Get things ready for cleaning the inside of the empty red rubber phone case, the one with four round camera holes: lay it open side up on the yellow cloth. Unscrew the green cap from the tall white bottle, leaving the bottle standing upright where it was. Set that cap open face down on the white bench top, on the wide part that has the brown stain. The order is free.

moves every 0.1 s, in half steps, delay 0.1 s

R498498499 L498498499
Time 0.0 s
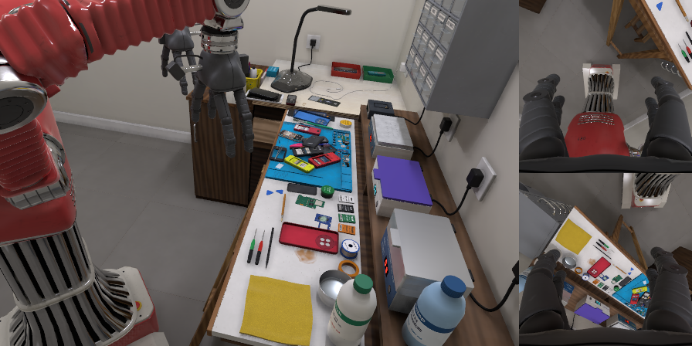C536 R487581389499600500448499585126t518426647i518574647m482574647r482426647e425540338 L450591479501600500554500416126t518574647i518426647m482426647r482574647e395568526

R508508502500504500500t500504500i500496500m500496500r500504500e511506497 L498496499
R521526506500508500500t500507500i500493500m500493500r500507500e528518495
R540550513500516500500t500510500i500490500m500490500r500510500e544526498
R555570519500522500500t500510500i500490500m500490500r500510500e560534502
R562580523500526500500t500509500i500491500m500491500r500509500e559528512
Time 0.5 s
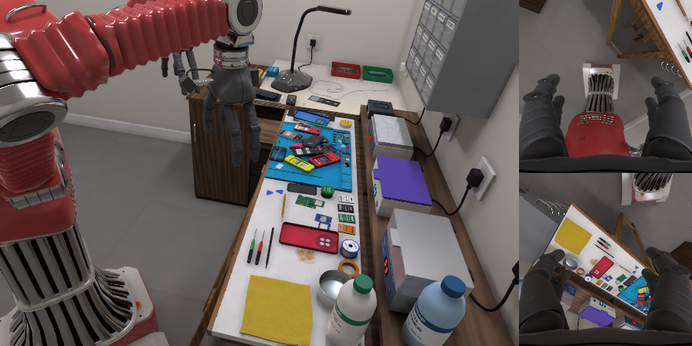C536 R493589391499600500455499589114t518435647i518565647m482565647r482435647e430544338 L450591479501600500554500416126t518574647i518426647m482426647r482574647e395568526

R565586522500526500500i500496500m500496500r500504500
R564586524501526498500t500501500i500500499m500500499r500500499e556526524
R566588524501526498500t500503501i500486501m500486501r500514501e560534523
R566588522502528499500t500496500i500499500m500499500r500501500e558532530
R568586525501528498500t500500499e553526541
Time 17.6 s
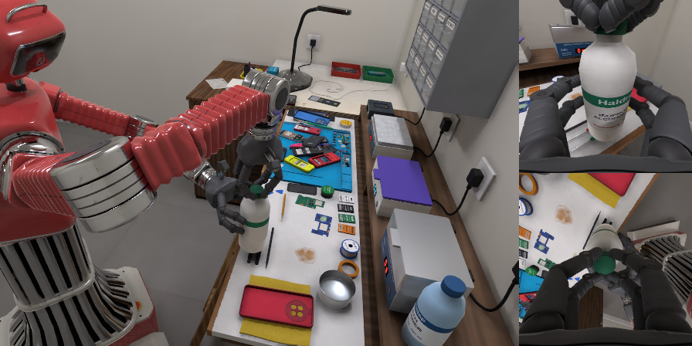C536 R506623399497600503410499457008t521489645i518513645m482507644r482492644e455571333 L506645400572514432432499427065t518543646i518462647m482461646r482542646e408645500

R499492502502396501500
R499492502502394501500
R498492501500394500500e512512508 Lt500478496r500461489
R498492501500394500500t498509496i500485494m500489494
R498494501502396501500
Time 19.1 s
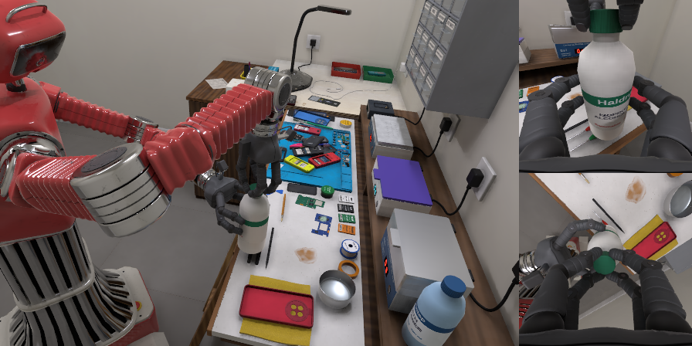C536 R506623398497600497557499418008t521489645i518513645m482507644r482492644e459574335 L505645400572513432432499427070t519545646i518458647m482459647r482545646e408646500

R534494443 L450486546t500510500i500486499m500487500r500511500
R545494427499500498500t498509496i499486494m500490495r500510495 L439480556t500511500i500488499m500488500r500511500
R549494418e497526481 L431476562501500502500t500511500i500490500m500489500r500510500
R552494415 L426472565503500503500t500506500r500506500
R555496413499500498500 L426468567505502505500e468482587
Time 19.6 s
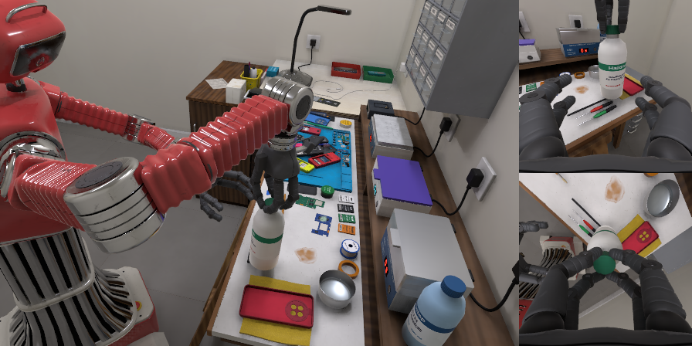C536 R515622383497600497557499418008t521489645i518513646m482507644r482492644e458579331 L493641412572514432432499427102t519560647i518442646m482442647r482559647e401651515

R554494417 L429466563505502505500e471470583
R554494415 L439466556505500505500
R554496415499500498500 L452474539505500505500
R558496418 L471484521
R562494424497500495500
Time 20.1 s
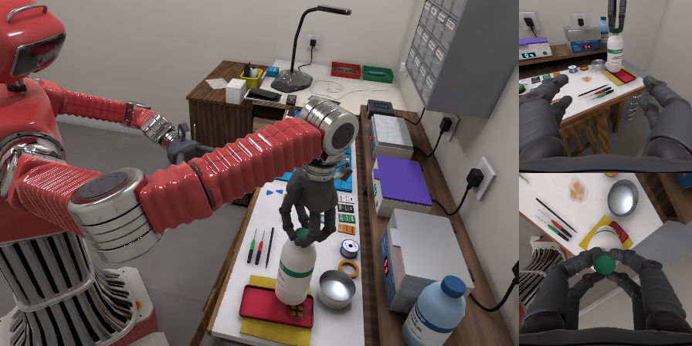C536 R530623360498600497557499418008t521489645i518513646m482507644r482492644e459581330 L476634427572520433432499427108t519562647i518438647m482438647r482562647e394646534

R561494444
R556494462
R552494471m499491496
R548502476
R541518480 L498496499
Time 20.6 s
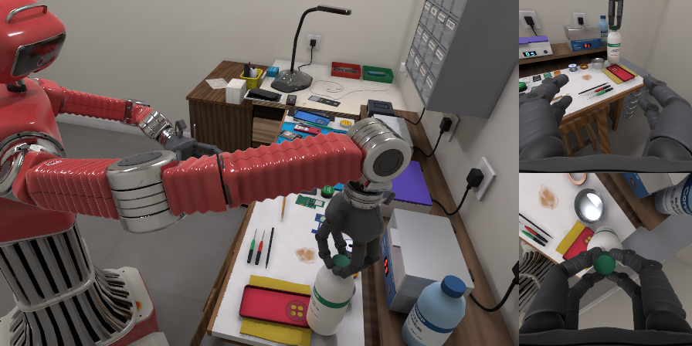C536 R546623346500600496557497418008t521488645i518513646m482507644r482492644e466579343 L475634428571520433432499427108t519562647i518438647m482438647r482562647e393645535

R533530484t499505498i500492498m500495498r500505498
R519528493t500501500i500499500m500499500r500501500
R507520496t500499500i500501500m500501500r500499500
R501508498
R500504500500500500500t499499499i500501499m500501499r500499499
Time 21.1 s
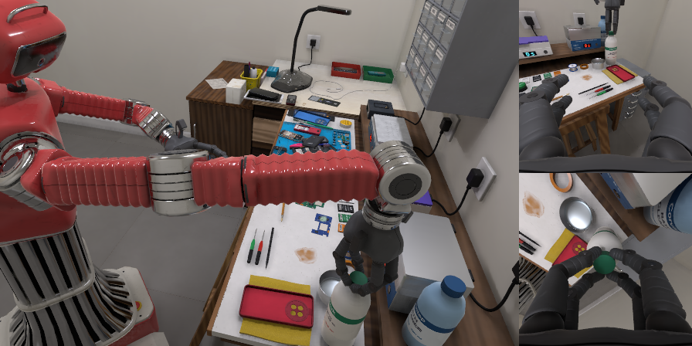C536 R553630343500600496557497418010t522488646i518514646m482508645r482491645e473585354 L475634428571520433432499427108t519562647i518438647m482438647r482562647e393645535

Rt499498500m500501500r500498500
R500504500t499494500i500504500m500505500r500495501
R499506498t498489501i500510501m500514502r500486503
Rt498484501i500515501m500521502r500479503
Rt498484501i500515501m500519502r500476502
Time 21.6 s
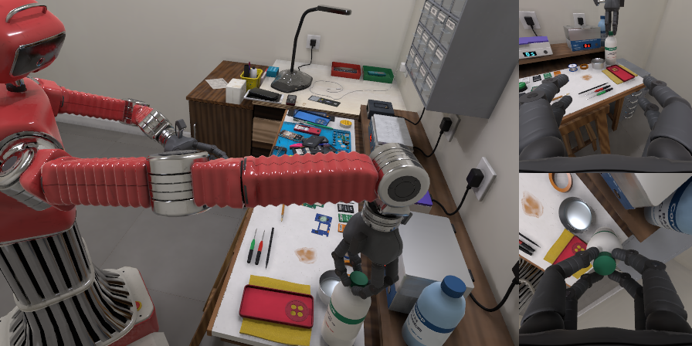C536 R553631343500600496557497418020t521482645i518518646m482513644r482487644e474586354 L475634428571520433432499427108t519562647i518438647m482438647r482562647e393645535

R498496501t499488501i500513500m500517501
R498498499t499491500i500511500m500512500r500489500
Rt499491500i500511500m500511500r500492500
Rt500492500i500509500m500509500r500493500
hold
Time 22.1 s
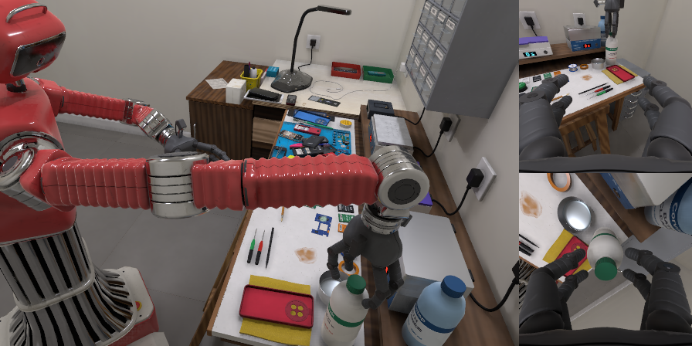C536 R553632343500600496557497418059t519463647i518538647m482537646r482463646e474586354 L475634428571520433432499427108t519562647i518438647m482438647r482562647e393645535

Rt500497500
R498496499500506500500t500502500i500498500m500498500r500502500
R494494498500530500500t500505500i500495500m500495500r500505500
R491494495501560498500
R486494496501584496500t500505500i500495500m500495500r500505500
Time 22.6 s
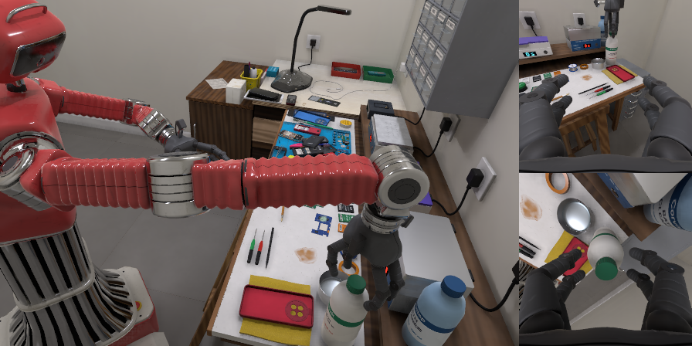C536 R553632343500600496550497413065t519459647i518541647m482541646r482460646e473585354 L475634428571520433432499427108t519562647i518438647m482438647r482562647e393645535

R484492500503598497500t500505500i500495500m500495500r500505500e483474472
R484492506502606499500i500495500m500495500e482464489
R487490509502610499500t500504499i500495499m500495499r500505499e483460502
R489492511501610498500t500513497i500481496m500481496r500519496e485464502
R492492512501600498500t500502500i500498500m500498500r500502500
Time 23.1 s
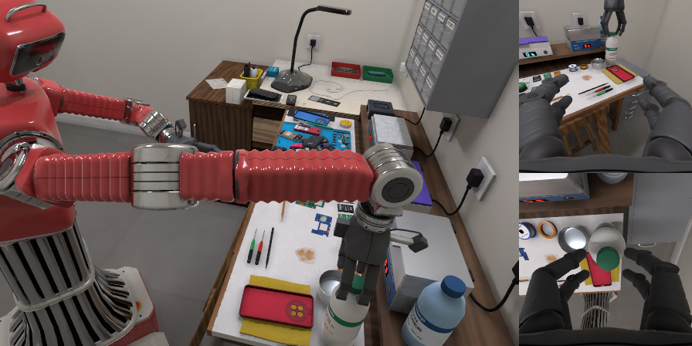C536 R550631344499600498465498406051t519466647i518534646m482534646r482466646e469578349 L475634428571520433432499427108t519562647i518438647m482438647r482562647e393645535

R495494509501564498500t500503501i500498501m500498501r500501501
R498496501502524499500t500502502i500504502m500501502r500499502
Rt500508501m500494501r500506501
Rt500510500m500490500r500510500
Rt500508500m500489500r500511500
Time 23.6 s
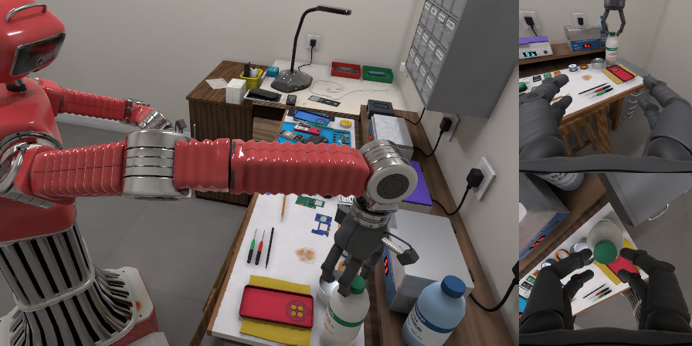C536 R549630346499600499425499434038t519475647i518529647m482526646r482474646e467575349 L475634428571520433432499427108t519562647i518438647m482438647r482562647e393645535

Rt500506498i500491498m500493498r500507498
Rt500515493i500474491m500480491r500520491
R498498499t500524487i500461482m500469482r500531482
R500502500t500528485i500460480m500469481r500531481
R498506499t500530484i500458479m500476485r500524485
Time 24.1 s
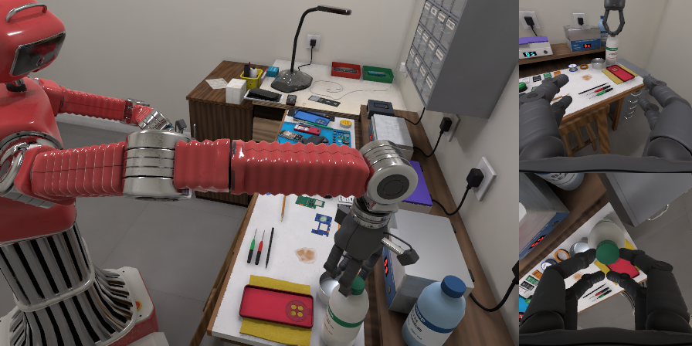C536 R549630346499600499425499434027t519482646i518525646m482506640r482494640e467575349 L475634428571520433432499427108t519562647i518438647m482438647r482562647e393645535

R498506499m500476486r500524486
R497506497500498500500t500529485
R497506495500482500500
R494504492499462502500
R491504487499438502500
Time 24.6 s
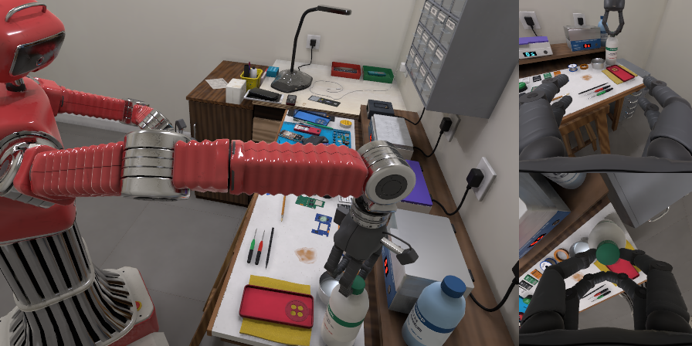C536 R549631346500600499429499430026t519483645i518525645m482505641r482495641e467575348 L475634428571520433432499427108t519562647i518438647m482438647r482562647e393645535

R492504483502416501500
R495504482502406501500
R497504482500402500500
R498502483499400502500
R502502484501400502500
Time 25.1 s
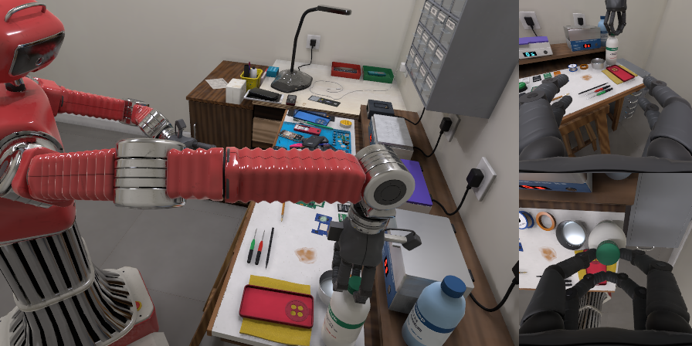C536 R547631343501600499492499400026t519483645i518525645m482505641r482495641e466576345 L475634428571520433432499427108t519562647i518438647m482438647r482562647e393645535

R504504485501402502500
R506504485500404500500
R506504487500410500500
R507502489499426502500
R505490495499454502500
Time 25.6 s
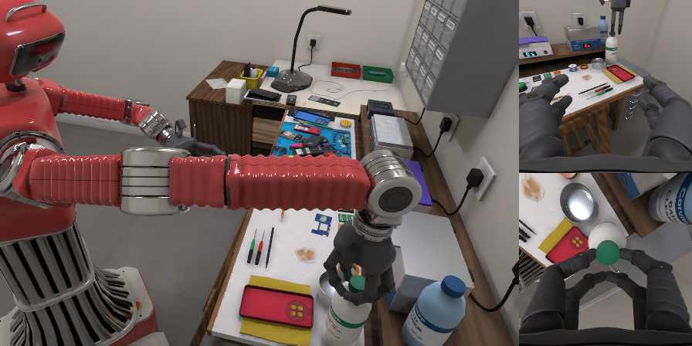C536 R549631339502600500571498429026t519483645i518525645m482505641r482495641e467579345 L475634428571520433432499427108t519562647i518438647m482438647r482562647e393645535

R502476499
R500462500
R498454501
R498470501
R498488499
